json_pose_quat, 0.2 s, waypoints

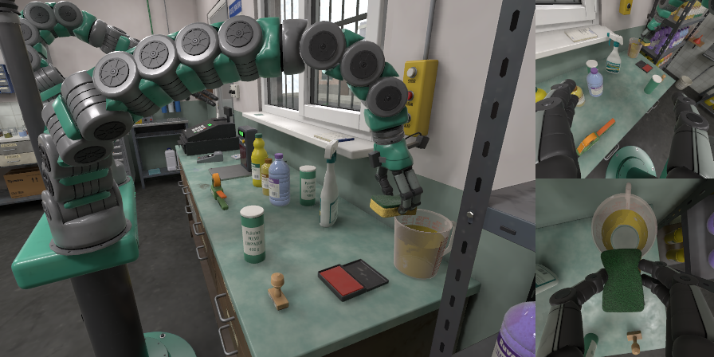R 701 -595 191, 27 -5 -96, -20 -98 0, 38, tips 0 -29 146, 12 26 147, -12 27 147. L 416 7 397, 51 -71 -49, -75 -65 16, 126, tips 0 75 145, 12 -74 147, -12 -74 147. Camera 201 -1011 464, 38 86 -34, 91 -42 -4
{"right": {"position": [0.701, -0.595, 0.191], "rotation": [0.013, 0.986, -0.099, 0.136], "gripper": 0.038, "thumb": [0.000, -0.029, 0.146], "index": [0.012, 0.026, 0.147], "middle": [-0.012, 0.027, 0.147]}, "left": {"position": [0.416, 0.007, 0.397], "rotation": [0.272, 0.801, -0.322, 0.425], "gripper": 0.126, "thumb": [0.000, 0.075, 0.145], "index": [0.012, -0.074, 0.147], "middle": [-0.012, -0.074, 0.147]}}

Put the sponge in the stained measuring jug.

{"right": {"position": [0.700, -0.595, 0.191], "rotation": [0.013, 0.985, -0.099, 0.138], "gripper": 0.023, "thumb": [0.000, -0.024, 0.145], "index": [0.012, 0.023, 0.147], "middle": [-0.012, 0.023, 0.147]}, "left": {"position": [0.416, 0.008, 0.397]}}
